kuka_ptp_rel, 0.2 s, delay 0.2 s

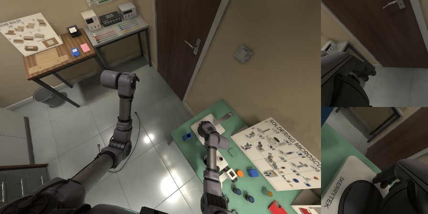R joints 2 5 82 20 -46 -46, 488 -284 40, 14 -19 -97, 83 56 1, 96, tips 15 -12 123, 26 104 125, 5 106 126, -16 105 122, -39 101 104. L joints 26 -2 108 -2 -96 -1, 565 262 351, 0 0 -100, -100 0 0, 96, tips 15 12 123, 26 -105 124, 5 -106 125, -16 -106 122, -40 -102 103. Torso joints 611. Base. Head 13 65. Camera 219 14 922, 40 9 -91, 23 -97 0

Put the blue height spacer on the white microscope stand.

R: PTP_REL {A1 -0.21, A2 1.26, A3 4.78, A4 4.05, A5 -6.98, A6 3.70}
